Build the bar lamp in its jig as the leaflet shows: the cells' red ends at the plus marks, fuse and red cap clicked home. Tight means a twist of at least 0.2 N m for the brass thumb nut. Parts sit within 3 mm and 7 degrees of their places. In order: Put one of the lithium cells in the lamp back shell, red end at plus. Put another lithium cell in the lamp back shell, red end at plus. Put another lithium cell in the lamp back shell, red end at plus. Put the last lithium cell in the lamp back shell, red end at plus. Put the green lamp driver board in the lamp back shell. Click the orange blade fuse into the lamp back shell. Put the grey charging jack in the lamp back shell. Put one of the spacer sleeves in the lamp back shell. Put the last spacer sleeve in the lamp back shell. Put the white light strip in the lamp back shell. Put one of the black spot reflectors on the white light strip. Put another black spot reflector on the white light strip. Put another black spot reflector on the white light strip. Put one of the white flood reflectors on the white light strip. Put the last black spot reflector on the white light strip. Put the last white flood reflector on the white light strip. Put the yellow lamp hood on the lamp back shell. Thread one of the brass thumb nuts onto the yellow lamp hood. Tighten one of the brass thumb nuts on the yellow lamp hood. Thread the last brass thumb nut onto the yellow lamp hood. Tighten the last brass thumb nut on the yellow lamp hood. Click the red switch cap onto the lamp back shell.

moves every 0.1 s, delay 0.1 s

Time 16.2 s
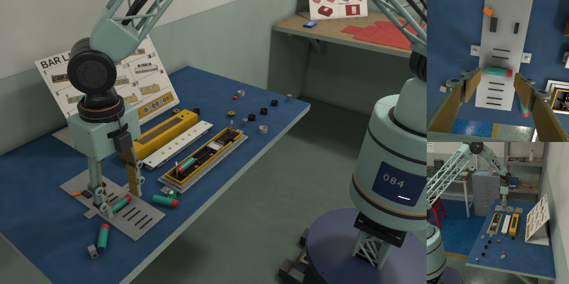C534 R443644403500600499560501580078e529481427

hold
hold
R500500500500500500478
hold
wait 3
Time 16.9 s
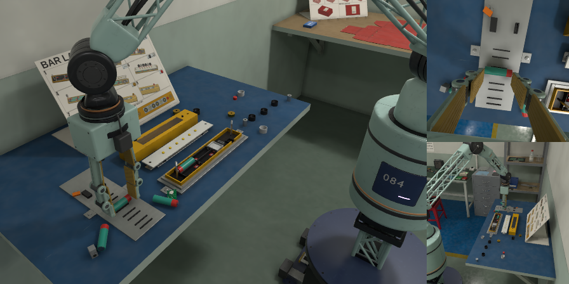C534 R443644403500600499560501580064e529481427

hold
R501495500
R501485500
R507473501
R518464502
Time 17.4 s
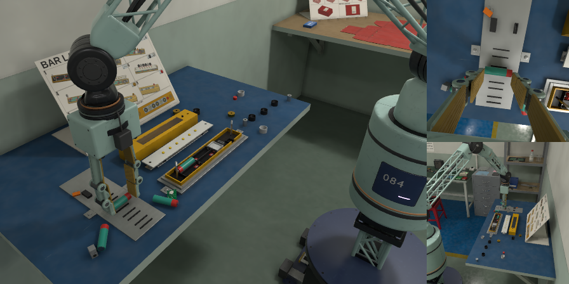C534 R444641403499600499560501580064e530479427

R532464505
R546474507
R554486511
R557491516
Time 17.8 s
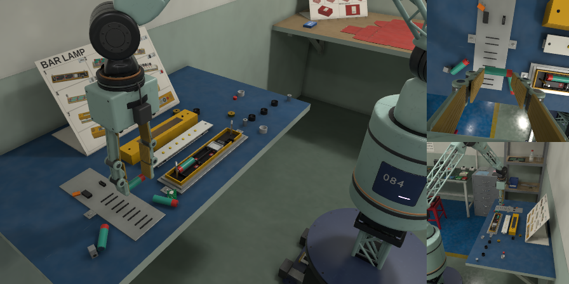C534 R454628405498600499560502580064e543464430

R551494526
R543495537
R532498545
R522503549
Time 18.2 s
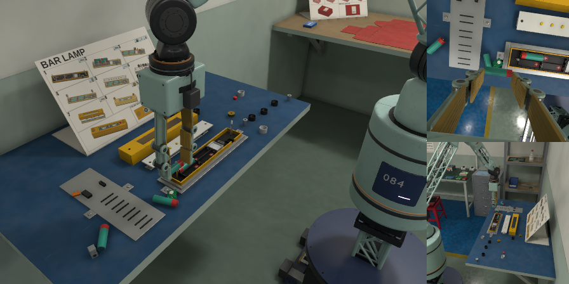C534 R477624414497600499560503580064e557451437

R513513542
R507524529
R504529516
R501525507
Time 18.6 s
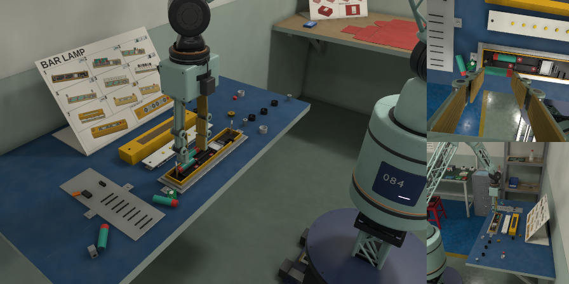C534 R486629433499600498560502580064e557450446

R500515502
R499507500
hold
hold
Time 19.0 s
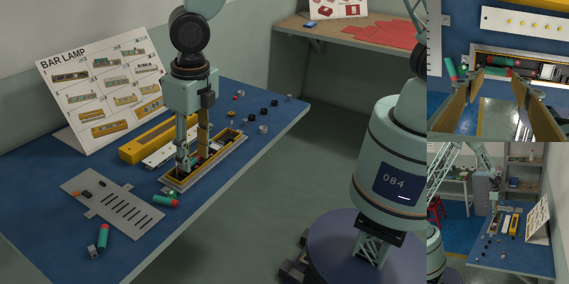C534 R487637435500600499560500580064e552454446

R501505501501500500500
R501510501
R500513501
R500511501
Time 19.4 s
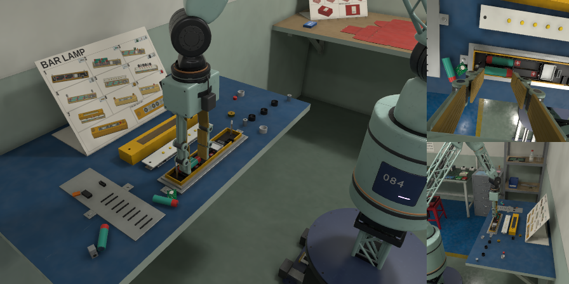C534 R487639435500600500560500580064e550455445

R500506500
hold
hold
hold
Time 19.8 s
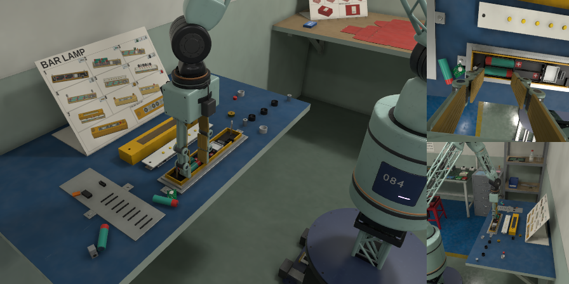C534 R487642435500600500560500580064e548457445

R500500500500500500514
hold
hold
hold
hold
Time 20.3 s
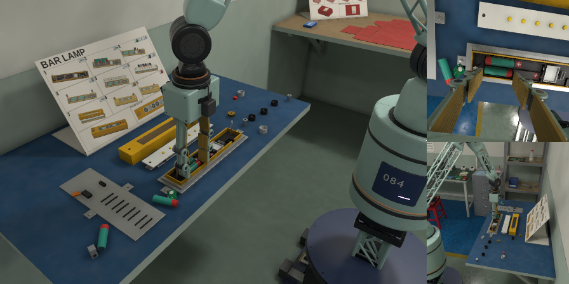C534 R487642435500600500560500580077e548457445

hold
R500494500
R500482500
R500470500500502500500
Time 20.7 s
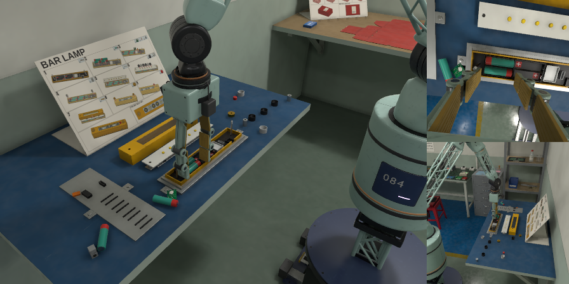C534 R487641435500600500560500580078e549456445

R500463500500505499500
R498469496500513499500
R493482490500526499500
R487497481500535499500
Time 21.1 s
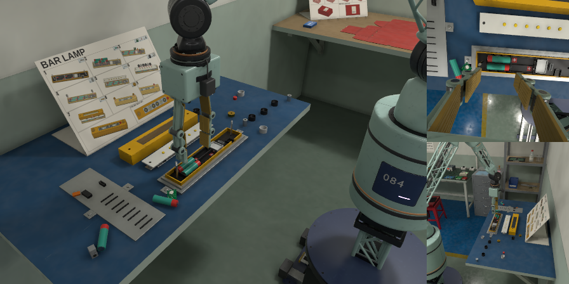C534 R487627435499600500568500573078e558449446

R482507471500537500500
R477512463500535500500
R473516459500534500500
R475518462499534501500
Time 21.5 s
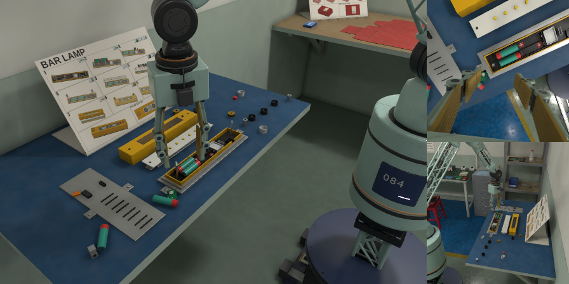C534 R479628423501600501596499527078e553454439

R481517469499534502500
R487513480499528502500
R492511488498519502500
R497507495498510502500
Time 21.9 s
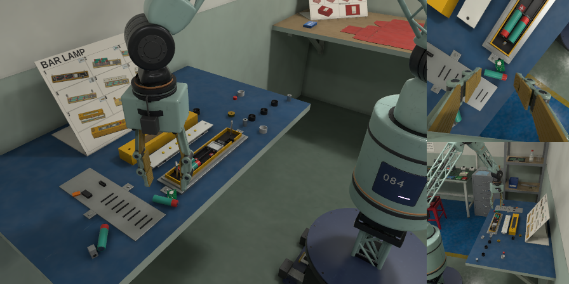C534 R470635409501600502598499478078e545463430

R499503499
hold
hold
hold
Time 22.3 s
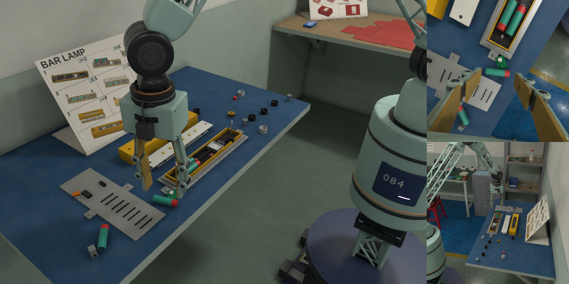C534 R469637408500600500595500469078e544464430

R500500500500500500500
R500501500
R500508500
R500516500
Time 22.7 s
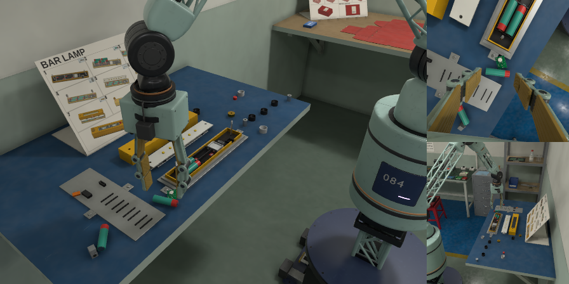C534 R469638408500600500595500469078e544463430

R500519500
R500515500
R500507500500500500500
R500502500
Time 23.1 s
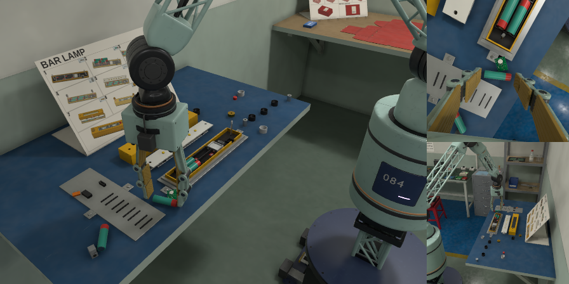C534 R469645408500600500595500469078e540467429

hold
hold
R500500500500500500478
hold
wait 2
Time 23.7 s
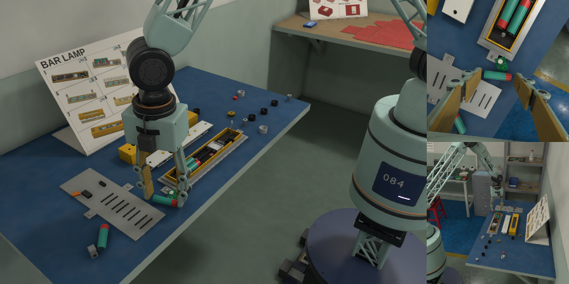C534 R469645408500600500595500469073e540468429

hold
hold
R500499500
R501489501500496500490
R501477502500490500500
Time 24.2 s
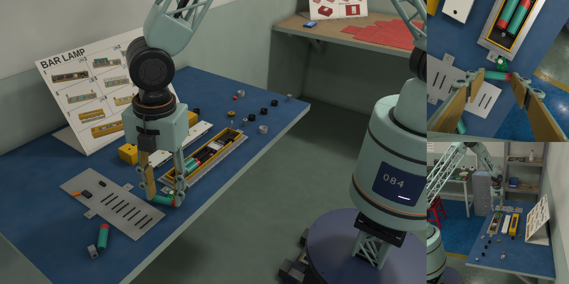C534 R469644408500600500595500469063e540468429

R505463508500480500500
R509457515500471499500
R515462525500467499500
R520474533500466499500
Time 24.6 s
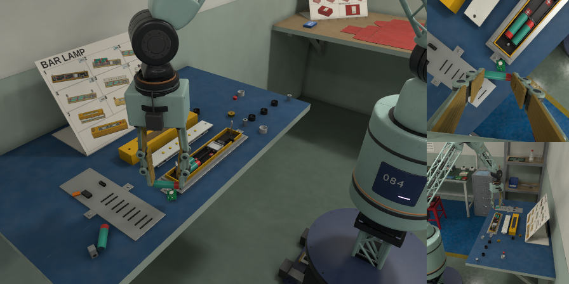C534 R471633411499600500600501492063e549458433

R526488543500468499500
R529498549501470499500
R531508551502473499500
R531512550502476498500
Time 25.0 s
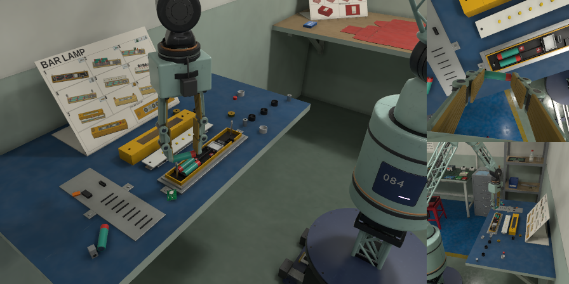C534 R482623430498600498588502547063e559449444

R527517544502475498500
R521520535502475499500
R513520521502485499500
R506517509
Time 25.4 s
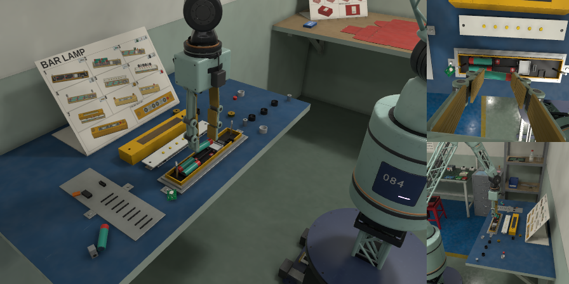C534 R494630449499600498564502577063e560447455

R501511502
hold
hold
hold
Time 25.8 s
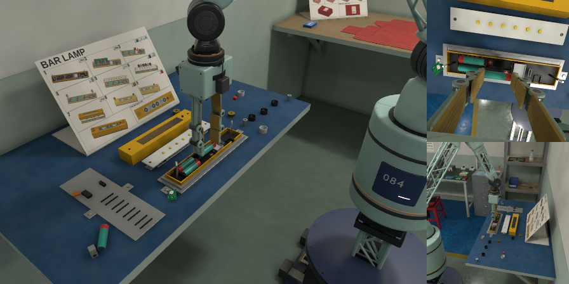C534 R496635451500600500561500579063e556449455

hold
R500505500
R499511500
R499514500
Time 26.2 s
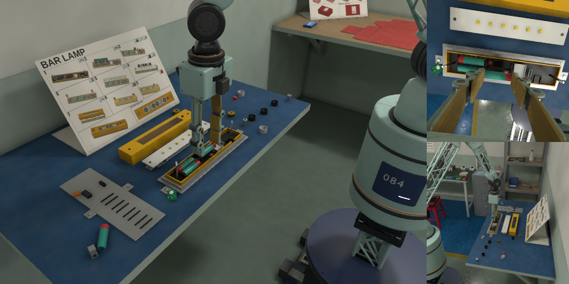C534 R495636451500600500561500579063e556450455

R500512501
hold
R500501500
R501499500501499500500
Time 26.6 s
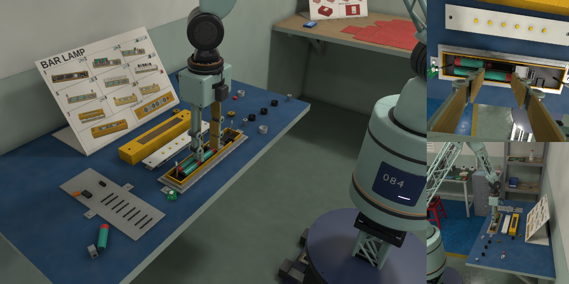C534 R495641451500600499561500579063e552453455

hold
hold
R500500500500500500515
hold
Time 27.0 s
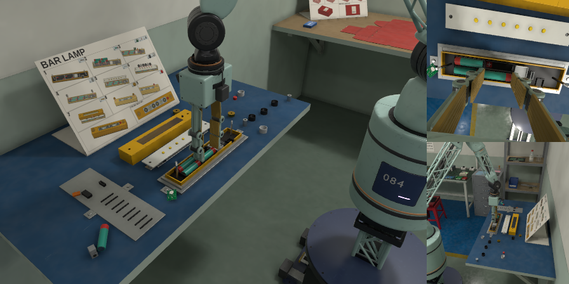C534 R495640451500600500560500580063e552453455

hold
hold
hold
hold
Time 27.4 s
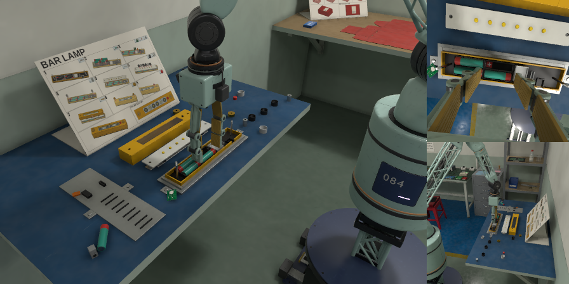C534 R495640451500600500560500580078e552453455

R500499499
R499490498500497501500
R496480495500493502500
R487473483499487504500
R476473470500483505500
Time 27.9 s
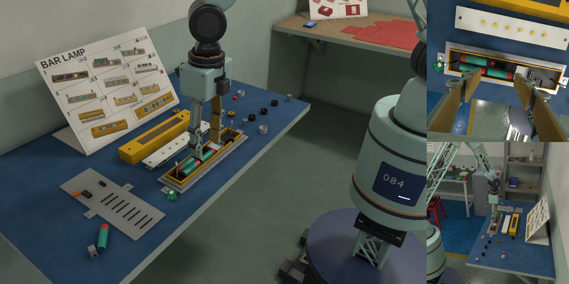C534 R494634449498600500554501584078e556450454

R469479459500483505500
R465489454500485505500
R463497452500487504500
R463500451500489504500
